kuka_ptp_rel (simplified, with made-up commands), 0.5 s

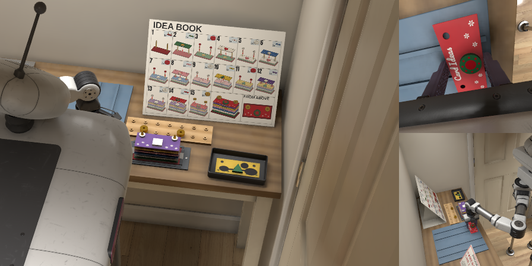R joints -59 91 88 124 89 91 25, 639 -20 25, 0 0 -100, -100 0 0, 57. Torso joints 556. Base. Camera -738 -356 1434, 72 1 -69, 8 -99 7

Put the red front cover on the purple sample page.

PTP_REL {A1 4.26, A2 4.14, A3 -6.31, A4 -1.49, A5 -6.89, A6 3.09, A7 -3.37}
GRIP(49.7)
